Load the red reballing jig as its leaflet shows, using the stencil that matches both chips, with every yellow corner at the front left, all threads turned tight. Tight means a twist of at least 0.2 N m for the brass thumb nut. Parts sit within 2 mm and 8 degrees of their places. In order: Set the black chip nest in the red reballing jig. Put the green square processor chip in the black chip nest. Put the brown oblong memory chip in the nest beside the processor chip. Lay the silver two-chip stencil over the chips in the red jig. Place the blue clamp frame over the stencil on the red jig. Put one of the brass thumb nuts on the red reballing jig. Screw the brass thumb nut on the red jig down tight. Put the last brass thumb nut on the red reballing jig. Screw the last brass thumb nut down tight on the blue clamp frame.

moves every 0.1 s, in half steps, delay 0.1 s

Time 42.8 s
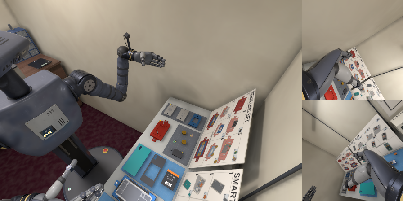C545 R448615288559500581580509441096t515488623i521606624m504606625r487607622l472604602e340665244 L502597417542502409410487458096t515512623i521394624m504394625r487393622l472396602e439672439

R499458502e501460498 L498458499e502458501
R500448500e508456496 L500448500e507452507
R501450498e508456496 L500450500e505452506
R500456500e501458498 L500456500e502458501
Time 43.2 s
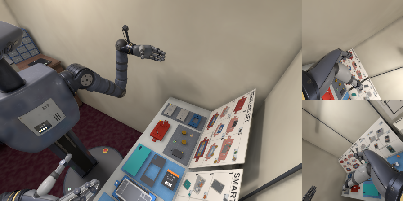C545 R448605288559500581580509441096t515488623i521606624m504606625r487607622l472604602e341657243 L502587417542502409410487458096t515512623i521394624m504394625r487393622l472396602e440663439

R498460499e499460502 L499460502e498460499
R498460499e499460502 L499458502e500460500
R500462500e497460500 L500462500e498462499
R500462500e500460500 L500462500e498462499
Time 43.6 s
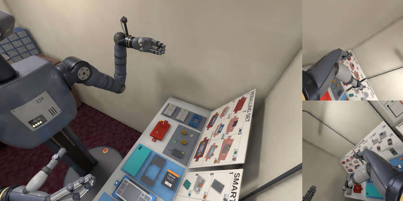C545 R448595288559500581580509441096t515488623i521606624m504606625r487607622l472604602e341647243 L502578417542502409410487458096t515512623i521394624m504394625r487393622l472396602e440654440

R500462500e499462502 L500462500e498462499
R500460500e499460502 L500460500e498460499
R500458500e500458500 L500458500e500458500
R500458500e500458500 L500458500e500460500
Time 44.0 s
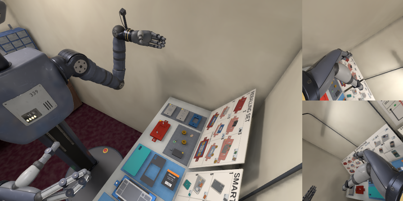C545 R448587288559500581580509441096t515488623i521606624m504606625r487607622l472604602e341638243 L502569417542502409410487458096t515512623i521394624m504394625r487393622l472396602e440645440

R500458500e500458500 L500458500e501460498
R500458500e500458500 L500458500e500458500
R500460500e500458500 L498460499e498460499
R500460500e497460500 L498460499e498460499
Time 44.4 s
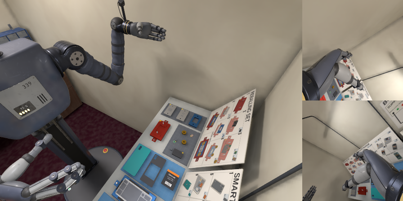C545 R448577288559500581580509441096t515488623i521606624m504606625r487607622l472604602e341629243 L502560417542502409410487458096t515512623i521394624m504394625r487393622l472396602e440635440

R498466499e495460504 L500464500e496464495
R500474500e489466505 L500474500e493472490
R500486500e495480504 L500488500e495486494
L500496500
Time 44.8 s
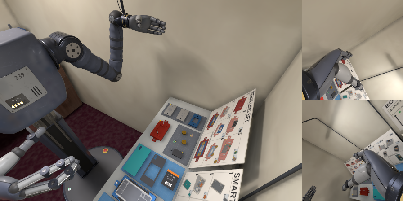C545 R448571288559500581580509441096t515488623i521606624m504606625r487607622l472604602e340621244 L502553417542502409410487458096t515512623i521394624m504394625r487393622l472396602e439628438

hold
hold
hold
hold
B504500500
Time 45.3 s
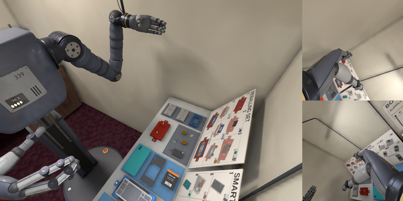C545 R448571288559500581580509441096t515488623i521606624m504606625r487607622l472604602e340620244 L502553417542502409410487458096t515512623i521394624m504394625r487393622l472396602e439627438

B513500500
B521500500
B519500500
hold
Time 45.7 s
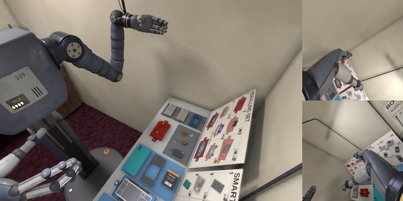C545 R451570285559500581580508441096t515488623i521606624m504606625r487607622l472604602e344620241 L505553415542502409410487458096t515512623i521394624m504394625r487393622l472396602e443627435

hold
hold
hold
hold
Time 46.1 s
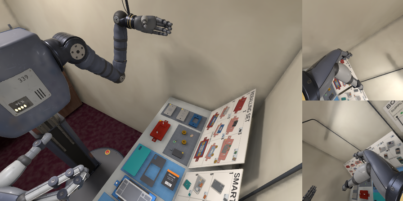C545 R453570284559500581580508441096t515488623i521606624m504606625r487607622l472604602e346620240 L507553414542502409410487458096t515512623i521394624m504394625r487393622l472396602e445627434

hold
hold
hold
hold
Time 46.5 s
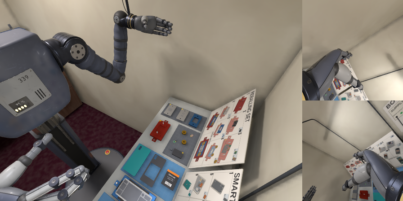C545 R454571283559500581580509441096t515488623i521606624m504606625r487607622l472604602e346620240 L509554413542502409410487458096t515512623i521394624m504394625r487393622l472396602e445627434

hold
hold
Li499500500m500510500r500504501
Li497500500m500534493r500524499l501512505
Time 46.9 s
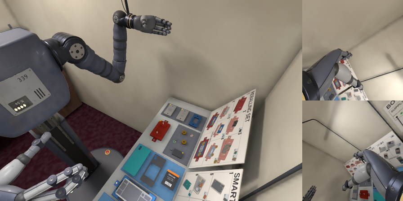C545 R454571284559500581580509441096t515488623i521606624m504606625r487607622l472604602e346620240 L508553413542502409410487458096t515512623i521394624m504394625r487393622l472396602e445627434

Li495500500m501555471r501558481l504543504
Li495500500m502549457r502560455l507563481
Lm502527461r503538450l506550456
Lm501508479r502511467l503523457
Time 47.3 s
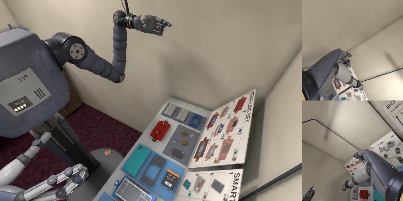C545 R454571284559500581580509441096t515488623i521606624m504606625r487607622l472604602e346620240 L508553413542502409410487458075t515512623i517395624m505448599r488450603l476439605e445627434

Lm501503492r501501489l500502476
Lm500500495r500500498l500499494
Lr500499496l500499496
hold
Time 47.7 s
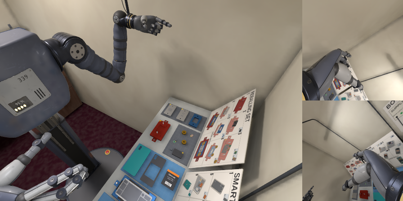C545 R454571284559500581580509441096t515488623i521606624m504606625r487607622l472604602e346620240 L508553413542502409410487458071t515512623i515395624m506457577r490460570l478462562e445627434

Ll501500498
L502502497503500500500
L506506495507502497500
L511512491511504495500
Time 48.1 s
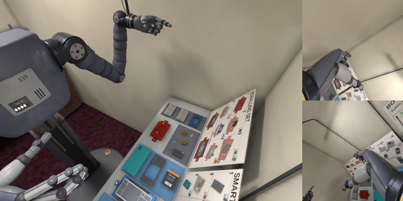C545 R454571284559500581580509441096t515488623i521606624m504606625r487607622l472604602e346620240 L508553413542503409410488458072t515512623i515395624m506456574r490460567l479461560e445627434

L516518487513506495500
L520522482517508493500
L526528477524510490500e503506490
L530534472528512488500e504506488
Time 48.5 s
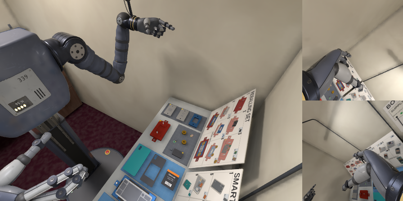C545 R454571284559500581580509441096t515488623i521606624m504606625r487607622l472604602e346620240 L511557410538510408408496461072t515512623i515395624m506456574r490460567l479461560e444628434

L532540469529512486500e501506488
L533546464533514484500e498508489
L534552458537516482500e499508487
L537560455538518481500e500508486
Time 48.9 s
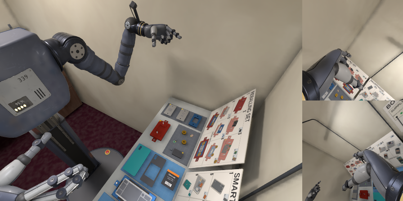C545 R454571284559500581580509441096t515488623i521606624m504606625r487607622l472604602e346620240 L518567403531528409405514472072t515512623i515395624m506456574r490460567l479461560e445629431

L537566451541520477500e499510484
L537572445545522475500e497510483
L533578440546522474500e497510483
L530582438545524471500e496512482
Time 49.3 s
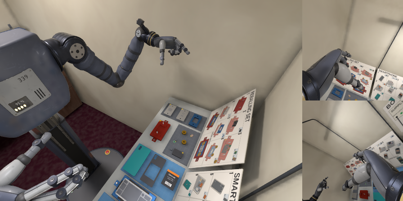C545 R454571284559500581580509441096t515488623i521606624m504606625r487607622l472604602e346620240 L526582393524552418406535495072t515512623i515395624m506456574r490460567l479461560e445631428

L526586435544526470500e496510482
L523588433545528468500e497510480
L518590429546530466500e497510480
L514590429544530465500e495510479
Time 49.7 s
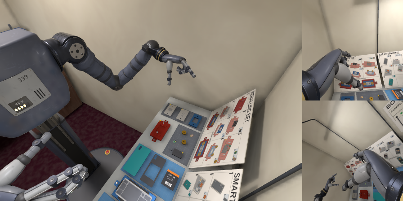C545 R454571284559500581580509441096t515488623i521606624m504606625r487607622l472604602e346620240 L532602379523572434419551528072t515512623i515395624m506456574r490460567l479461560e444634424

L506588429543532464500e494510481
L501586430541532463500e494510481
L497582432538532463500e494510481
L495578435534532465500e494508484
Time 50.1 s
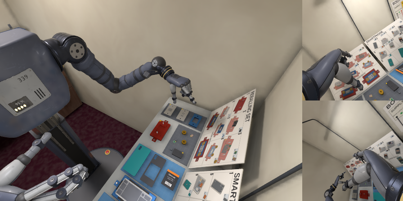C545 R454571284559500581580509441096t515488623i521606624m504606625r487607622l472604602e346620240 L535622364530584454445555563072t515512623i515395624m506456574r490460567l479461560e443636419

L491574437531532466500e494506484
L487568442530530468500e494506484
L485560445526528470500e495506487
L483554451524526470500e495506489
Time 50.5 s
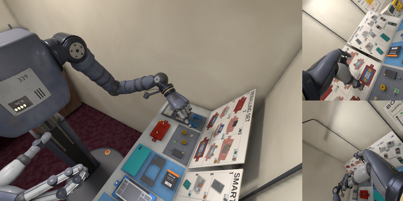C545 R454571284559500581580509441096t515488623i521606624m504606625r487607622l472604602e346620240 L533639350543584467476546586072t515512623i515395624m506456574r490460567l479461560e442637416

L482546456521524473500e495506489
L483540461518522478500e497504490
L486532468513520482500e499502492
L489524475510514485500e497502493
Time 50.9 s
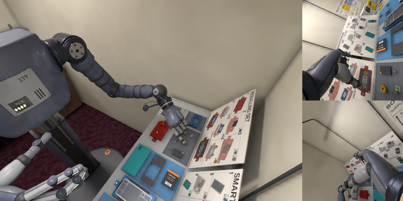C545 R454571284559500581580509441096t515488623i521606624m504606625r487607622l472604602e346620240 L530650340553580472501533594072t515512623i515395624m506456574r490460567l479461560e441638413

L490516483507510490500e498502496
L494510491505506493500
L498504496
hold
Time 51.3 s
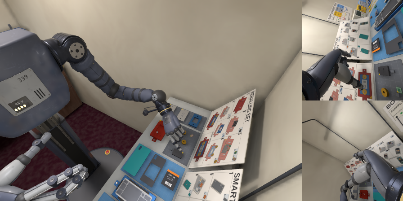C545 R454571284559500581580509441096t515488623i521606624m504606625r487607622l472604602e346620240 L529654336558577472511527596072t515512623i515395624m506456574r490460567l479461560e441639412

hold
hold
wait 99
L500500500502504504500
L502500501504506508500t500496501i500509502
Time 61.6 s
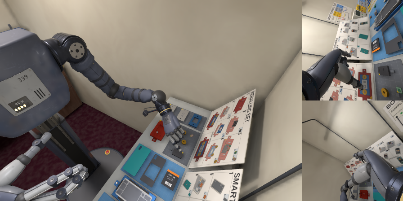C545 R454571284559500581580509441096t515488623i521606624m504606625r487607622l472604602e346620240 L528654336557577472512526596072t515512623i515395624m506456574r490460567l479461560e441639412

L503500500506508512500t500488501i500517499
L501502498508510516500t500489501i500516497
L504504498511512520500t500489499i500512490
L504512498514514522500t500490494i501512484
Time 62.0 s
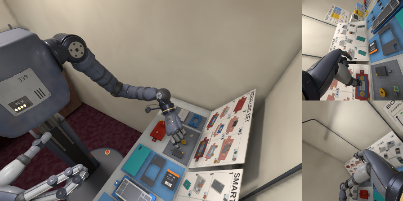C545 R454571284559500581580509441096t515488623i521606624m504606625r487607622l472604602e346620240 L528654336547584473516522596052t515501624i515412622m506456574r490460567l479461560e447637413

L504520498517516524500t500488487
L504530498517516524500t500488484i500503493
L504542498517516524500t500495491i500501498
L503552500518516523500t500497495
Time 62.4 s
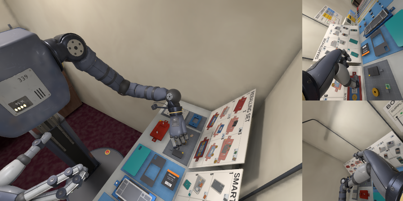C545 R454571284559500581580509441096t515488623i521606624m504606625r487607622l472604602e346620240 L529660335528594479524514596032t516486610i516422608m506456574r490460567l479461560e458632410

L503558500518516523500t500497501i501505499m500500499r500500499l500499499
L502564497519514521500t500498498i500501500m500501500l500499500
L503560495518514520500t500496499i500503500m500500499
L502552497516512516500t501500497i500498500m500500501
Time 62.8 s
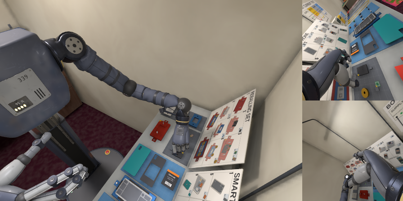C545 R454571284559500581580509441096t515488623i521606624m504606625r487607622l472604602e346620240 L528674335510599491533506594027t516483608i516425607m506457574r490460566l479461559e467628403

L501540498512510511500i500498500
L500530500509508509500t500501499
L500520500505504506500
L500512500505502503500
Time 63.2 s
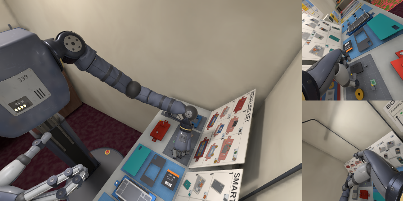C545 R454571284559500581580509441096t515488623i521606624m504606625r487607622l472604602e346620240 L529682335500600498540502592028t516483607i516423607m506456575r490460566l479460560e473624394

L501504498
hold
L500500500
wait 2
L500502500
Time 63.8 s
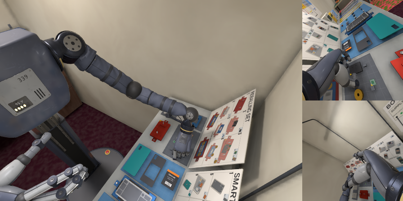C545 R454571284559500581580509441096t515488623i521606624m504606625r487607622l472604602e346620240 L529683335499600500540500592028t516483607i516423607m506456575r490460566l479460560e474623392

L500508500
L500510500
L500510500
L500510500
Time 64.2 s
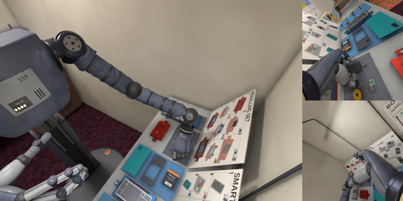C545 R454571284559500581580509441096t515488623i521606624m504606625r487607622l472604602e346620240 L529685335499600500540500592028t516483607i516423607m506456575r490460566l479460560e474623392

L500512500
L500512500
L500510500
L500510500
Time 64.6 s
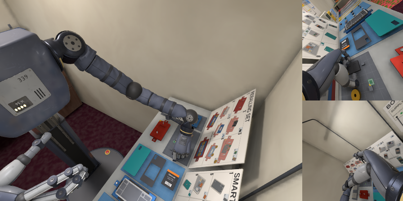C545 R454571284559500581580509441096t515488623i521606624m504606625r487607622l472604602e346620240 L529688335499600500540500592028t516483607i516423607m506456575r490460566l479460560e475623391

L501510498
L501506498
L500504500
hold
hold
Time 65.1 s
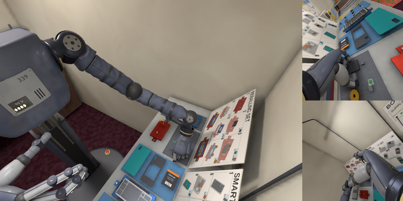C545 R454571284559500581580509441096t515488623i521606624m504606625r487607622l472604602e346620240 L529689335500600500540500592028t516483606i516423607m506456575r490460566l479460560e475622390

Lt500499500i500502500
L499502502t501495500i500505500
hold
Li501505501
Lt500498500i500504501
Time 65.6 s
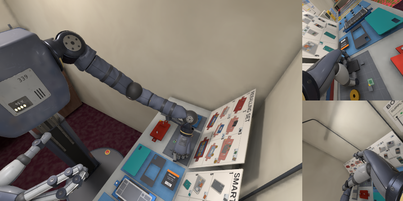C545 R454571284559500581580509441096t515488623i521606624m504606625r487607622l472604602e346620240 L529689335500600500540500592022t517479606i517428607m506456575r490460566l479460560e475622390

Li500504501
Lt500502500i500501500m500500499
Lt500499499i500503498m500500497r500500498l500500498
L500500500t500497499i501503498r500500497
L500488500t500496499i501505499m500500497l501500497
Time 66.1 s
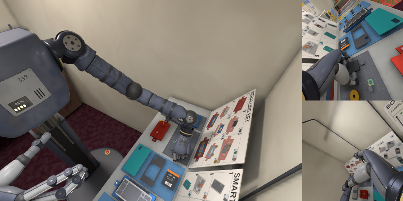C545 R454571284559500581580509441096t515488623i521606624m504606625r487607622l472604602e346620240 L529689335499600500540501592021t517479606i517430607m506456574r490460566l479460559e475622390

L500474500t501495499m500500497r500500497
L500456500m500500497r500500497l501500498
L499438502500496500500i500505499m500500497l500500498
L494424513500484500500m500500497r500500497l500500498
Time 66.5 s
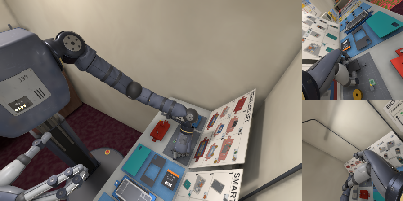C545 R454571284559500581580509441096t515488623i521606624m504606625r487607622l472604602e346620240 L529684335500600500540500592019t517477606i517431608m506456570r490460562l479460556e474623392

L485422524499472502500
L481442538499458502500m500500497r500500497l500500498e455528564
L475466546500446500500e439534565
L473486549500442500500t499496499i501506498m500500497r499499498l500499498e429532565
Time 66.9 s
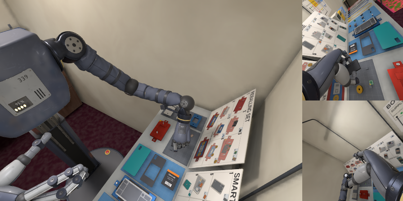C545 R454571284559500581580509441096t515488623i521606624m504606625r487607622l472604602e346620240 L526669340500600500521501598019t518477607i517431608m506456566r491460559l479460554e468626404

L473494549500442500500e426528556
L473500549500442500500
L473500549499442502500m500499499r500499499l500499499
L473500549500444500500
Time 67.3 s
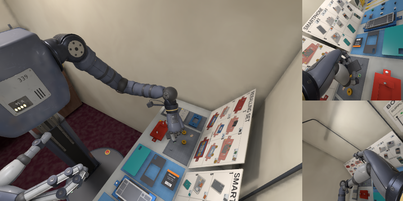C545 R454571284559500581580509441096t515488623i521606624m504606625r487607622l472604602e346620240 L520666351500600499477501597018t517477607i517431608m506456564r490459557l479459552e452633417

L474502548500444500500
L474502548502442501500r500498499e420522502
L473506549502442501500e418522491
L473518549500444500500e414518483
